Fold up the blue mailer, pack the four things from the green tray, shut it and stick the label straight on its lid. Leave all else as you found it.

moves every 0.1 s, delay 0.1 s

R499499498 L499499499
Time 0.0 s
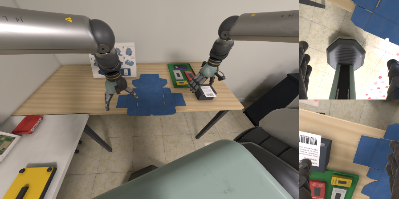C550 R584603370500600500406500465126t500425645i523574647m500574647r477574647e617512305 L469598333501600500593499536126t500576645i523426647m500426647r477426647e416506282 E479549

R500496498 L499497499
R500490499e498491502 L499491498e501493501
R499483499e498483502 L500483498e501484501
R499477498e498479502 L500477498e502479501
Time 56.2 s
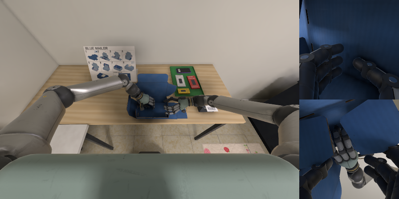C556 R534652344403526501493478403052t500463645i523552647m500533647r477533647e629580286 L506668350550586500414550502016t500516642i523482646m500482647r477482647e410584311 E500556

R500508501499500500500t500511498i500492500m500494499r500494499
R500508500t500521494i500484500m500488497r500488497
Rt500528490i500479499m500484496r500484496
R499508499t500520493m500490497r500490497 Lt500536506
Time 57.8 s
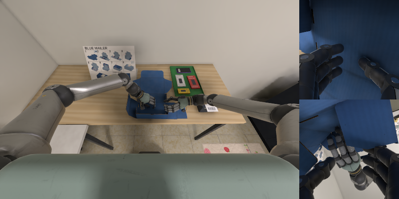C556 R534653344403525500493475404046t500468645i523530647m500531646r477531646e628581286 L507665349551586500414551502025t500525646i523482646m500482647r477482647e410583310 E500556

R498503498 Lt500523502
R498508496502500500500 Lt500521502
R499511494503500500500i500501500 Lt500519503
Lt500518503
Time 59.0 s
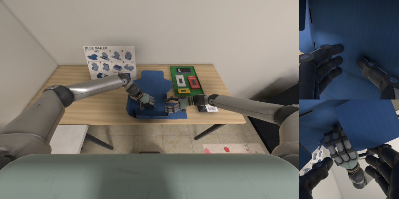C556 R534650343403526501492475404057t500462645i523539647m500537647r477537647e630580285 L506666349551586500414551502021t500521645i523482646m500482647r477482647e410584310 E500556

R495480517483508495500t500487500i500510500m500512500r500512500 Lt500512503
R494483521477510493500t500487500i500508500m500512500r500512500
R493485523474511493500t500489500i500506501m500509500r500509500 Lt500511502
R493485523475511493500i500504500m500506500r500506500
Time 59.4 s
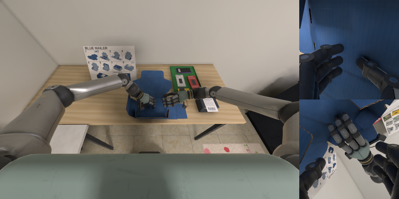C556 R532642351406534505478450416085t500448645i523552646m500551647r477551647e631576286 L506666349551586500414551502021t500520645i523482646m500482647r477482647e410584310 E500556

R494485523475511493500
R494486522475511493500 Lt500511503
R494487522475511492500e485488523
R494492521477510493500
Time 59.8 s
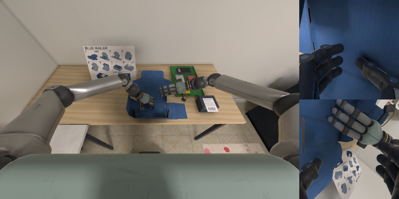C556 R529636361411545505459426446093t500444645i523555647m500555647r477555647e627573292 L506667349550586500414550502020t500520644i523482646m500482647r477482647e410584309 E500556

R496506520484507495500 Lt500510503
R497520518491503497500
R498528515
R499528509 Lt500510504
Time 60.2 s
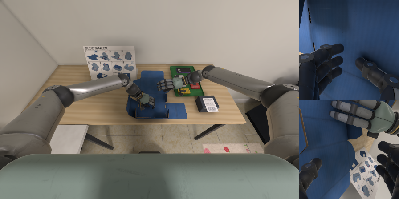C556 R528640370414551502451419467094t500443645i523555647m500555647r477555647e619572301 L506667349551586500414551502020t500519644i523482646m500482647r477482647e410584309 E500556

R500519498
R500507489501500500500
R501501483503499502500
R502498481506498503500
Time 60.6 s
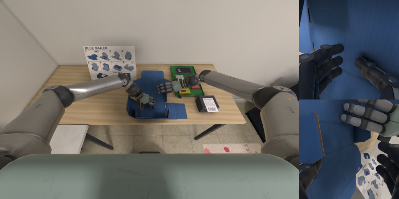C556 R528647369414551502451419466094t500443645i523555647m500555647r477555647e616575301 L506667349550586500414550502019t500518644i523482646m500482647r477482647e410584309 E500556

R503497476510495504500
R503498471513492505500t500499499 Lt500511503
R504501468516491507500
R505505466518490508500
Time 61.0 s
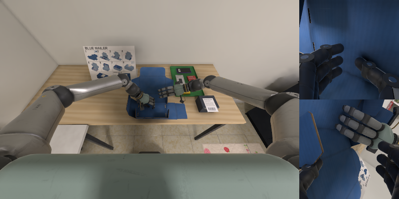C556 R529645359411545503460425447092t500445645i523555647m500555647r477555647e623576295 L506667349550586500414550502019t500518645i523482646m500482647r477482647e410584309 E500556

R506509466520490509500t500497499
R506513467522490510500t500495499
R505517470522492510500
R504519474521493508500t500494500
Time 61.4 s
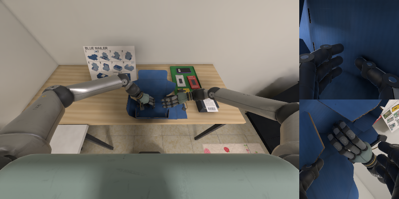C556 R532647347405532503479446419091t500446645i523555647m500555647r477555647e630578286 L506667350550586500414550502019t500518645i523482646m500482647r477482647e410584310 E500556

R504520480521493506500t500493500e498508498
R503519487518494504500e496507502
R502513494509496502500t500492499e496507502
hold
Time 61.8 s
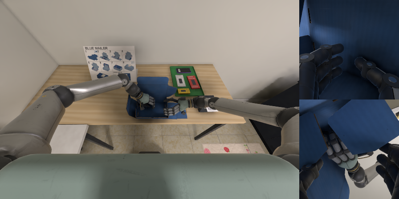C556 R533652340403524503490474404092t500445645i523555647m500555647r477555647e631580283 L506666350550586500414550502019t500519645i523482646m500482647r477482647e410584310 E500556

Rt500492499 Lt500511502
hold
R500507499497500500500t500500499i500497500m500498500r500498500
R501509501499500500500t500506500i500494500m500495500r500495500
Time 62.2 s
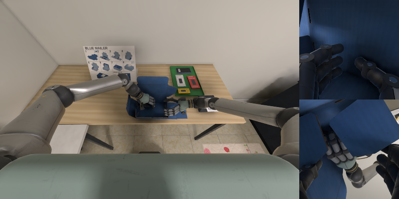C556 R533652340403524503491475403094t500444645i523555647m500555647r477555647e631580283 L506666350550586500414550502019t500519644i523482646m500482647r477482647e410584310 E500556

R501510503500500500500t500510500i500491500m500491500r500491500
R500509503t500509500i500489500m500489500r500489500
R500509502i500487501m500488500r500488500
R501509502t500503500i500487501m500490500r500490500 Lt500510503
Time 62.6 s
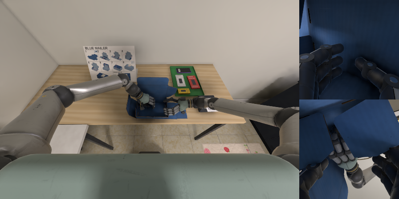C556 R533653342403524504491478403072t500456645i523548646m500546647r477546647e630581284 L506667350551586500414550502019t500519644i523482646m500482647r477482647e410584310 E500556

R501509502498500500500t500502500i500494500m500495500r500495500
R501510501500500500500t500503500i500495500m500496500r500496500
R501510501i500495500 Lt500510504
R501511500501499500500
